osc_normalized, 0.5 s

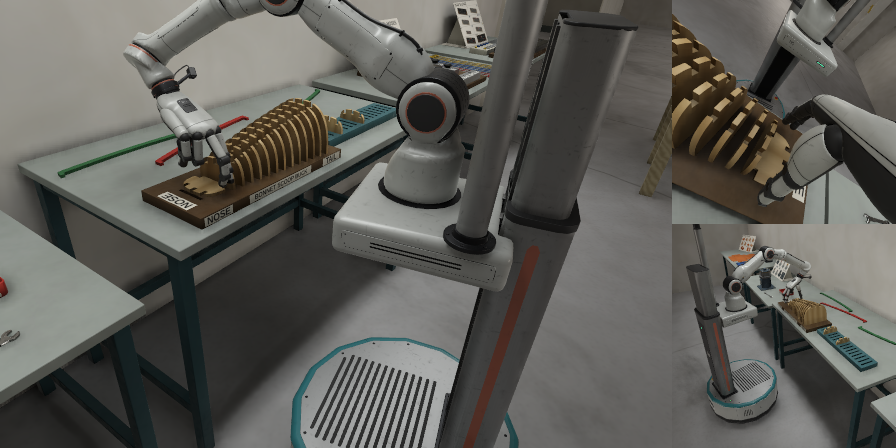R 610 -23 882, 1 -1 -100, -97 23 -1, 136, tips 22 -12 176, 33 145 178, 9 145 178, -14 57 93, -31 55 84. Base. Camera -56 873 1381, 27 -81 -51, -93 -35 6

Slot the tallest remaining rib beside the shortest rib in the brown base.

[0.011, 0.025, -0.070, 0.014, 0.022, 0.000, -0.99, 0.000, 0.000, 0.000, 0.000, 0.000, 0.000, 0.000, 0.000, 0.000, 0.000, 0.000, 0.000, 0.000, 0.000, 0.000, 0.000, 0.000, 0.000]
